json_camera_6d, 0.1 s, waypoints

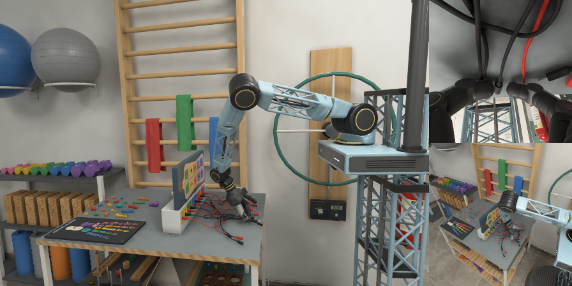R 180 380 1379, 54 83 10, 21 -25 95, 16, tips 0 -21 158, 30 125 157, 0 18 160, -30 124 157. Camera 1394, -4 -99 -15
{"arm": {"position": [0.180, 0.380, 1.379], "rotation": [-0.815, 0.493, 0.305, 0.206, -0.246, 0.947], "gripper": 0.016, "thumb": [0.000, -0.021, 0.158], "index": [0.030, 0.125, 0.157], "middle": [0.000, 0.018, 0.160], "ring": [-0.030, 0.124, 0.157]}}

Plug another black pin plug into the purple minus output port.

{"arm": {"position": [0.182, 0.383, 1.379], "rotation": [-0.814, 0.493, 0.308, 0.203, -0.255, 0.945], "gripper": 0.005, "thumb": [0.000, -0.016, 0.158], "index": [0.030, 0.125, 0.157], "middle": [0.000, 0.012, 0.160], "ring": [-0.030, 0.124, 0.157]}}
